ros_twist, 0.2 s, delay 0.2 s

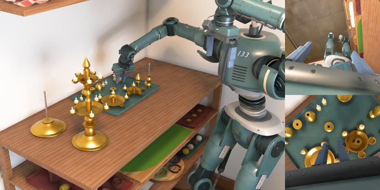R 391 -565 98, 3 -41 -91, -100 -8 1, 26. L 316 156 468, 0 0 -100, 0 -100 0, 110. Base. Camera 1093 1114 921, -40 -80 -45, -90 44 2

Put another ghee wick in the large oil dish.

right_twist: {linear: {x: 0.022, y: -0.214, z: -0.041}, angular: {x: 0.02, y: -0.03, z: -0.12}}
right_gripper: {position: 0.026}
left_twist: {linear: {x: 0.000, y: 0.000, z: 0.000}, angular: {x: 0.00, y: 0.00, z: 0.00}}
left_gripper: {position: 0.110}
cmd_vel: {linear: {x: 0.000, y: 0.000}, angular: {z: 0.00}}
